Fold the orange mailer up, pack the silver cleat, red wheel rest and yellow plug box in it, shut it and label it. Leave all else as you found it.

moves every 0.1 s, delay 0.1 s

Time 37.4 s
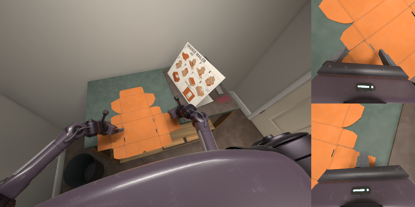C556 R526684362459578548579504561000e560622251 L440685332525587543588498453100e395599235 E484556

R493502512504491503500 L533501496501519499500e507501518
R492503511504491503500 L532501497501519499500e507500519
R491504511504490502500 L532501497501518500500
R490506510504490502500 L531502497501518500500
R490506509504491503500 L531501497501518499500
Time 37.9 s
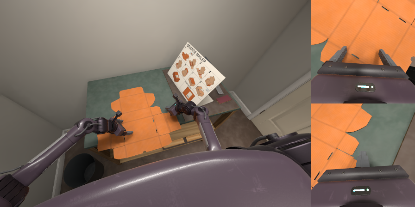C556 R521686369447572544566502575000e563622263 L457686330539586533566499425100e399600244 E484556

R490507508503491503500 L531501496500518499500
R490506506503491502500 L531501496500518500500
R494503503502494501500 L531501497501518500500
R498500500501498501500 L529503496501517500500
L517509497500510500500
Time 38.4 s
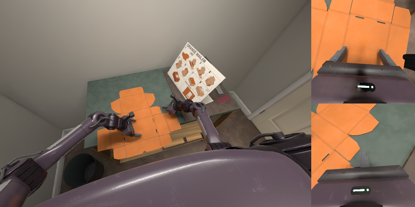C556 R516690373437567539553500585000e563619274 L476687329550585517533500406100e408601256 E484556

L505514498501503500500
L500509498507500501500
L499501497513500503500
L499501497515500505500
R499500499 L499501497514500505500
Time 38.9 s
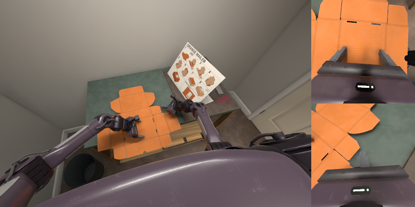C556 R516690373437567539553500585000e563619274 L479690329549584523527510404100e408603254 E484556

R492500497 L499502498509499503500
R484500495
R479500494
R480499494 L499504499499500500500
R487498495 L499506499494500499500
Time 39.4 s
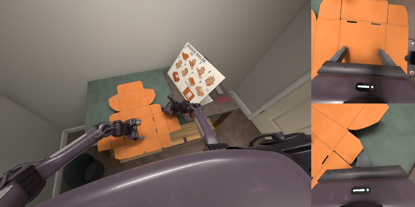C556 R510690372437567539553500585000e561620273 L479690329546582534526524406100e405603249 E484556

R491499495 L499507501489499497500
R493498494499500499500 L499508502486499496500
R492495493498503497500 L499508502487499497500
R491489494496507495500 L499507501493499499500
R491484496495510493500e485503483 L499506500499499500500
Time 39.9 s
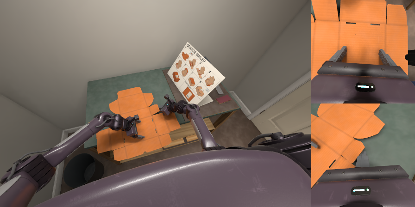C556 R506689370439569540555500583000e559621269 L479691329551585515527501404100e410602258 E484556

R490486497495510493500
R490489498495509495500 L499505499500499501500
R491491499496508496500
R490492498496508495500
R489494497495508495500
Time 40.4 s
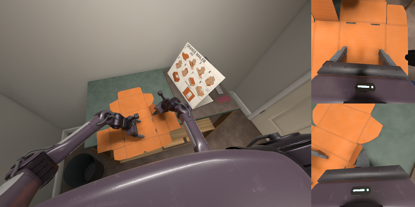C556 R501682369456579543570500571000e552622262 L479691329552584514527500404099e411602259 E484556

R488495497495508496500
R487496497495508496500
R486497497495508496500
R487499497495508496500
R487501497495508496500
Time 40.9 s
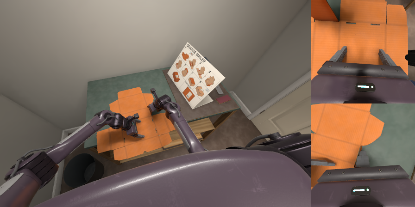C556 R494680368468586541579501561000e549622264 L479691329551585514527500404099e411602259 E484556

R487503497495507496500
R487503497495508496500
R485507496493510496500
R484512495491513496500
R486515496490513496500
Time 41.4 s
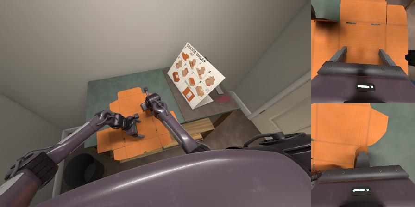C556 R487682366481592535588500547000e545620271 L479691329551585514527500404099e411602259 E484556

R489516497491511497500
R493513497495506498500
R497510498
R499505498
hold
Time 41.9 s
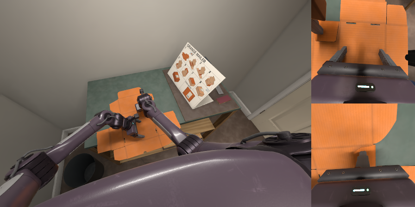C556 R482690364491596526595500533000e537616278 L480691329552584514527500404100e412602259 E484556

hold
hold
hold
hold
R502489502498499500500
R505478504496499499500
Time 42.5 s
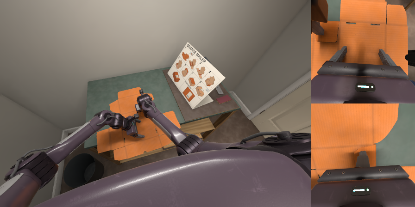C556 R481690364491596525594500533000e537616278 L479691329552584514527500404100e412602259 E484556

R513476507495501498500
R520481511494503498500
R515490525495502498500
R507499537
R503513527499500500500
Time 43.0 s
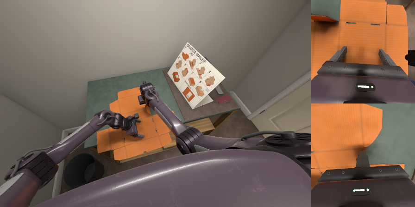C556 R487680374495598517595500531000e536613285 L479691329551585514527500404100e411602259 E484556

R503523508
R504517495
R505505491
R504498491
R503494493
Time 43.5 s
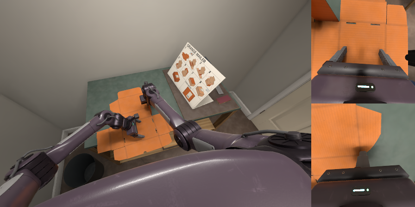C556 R489687376494598517595500531000e534609290 L479691329552584514527500404100e411602259 E484556

R503491493
R503489493501500500500
R503487492502500501500
R504486489503500501500
R506486485504500501500
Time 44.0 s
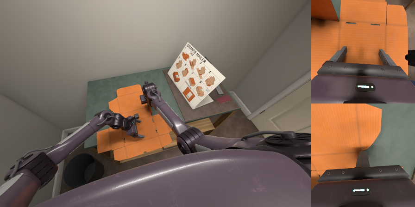C556 R490681373493598520595500531000e537613284 L480691329552584514527500404100e412602258 E484556

R507487482504500501500
R507490480504500501500
R508492479503500501500
R509494476503500501500
R510497475503500501500
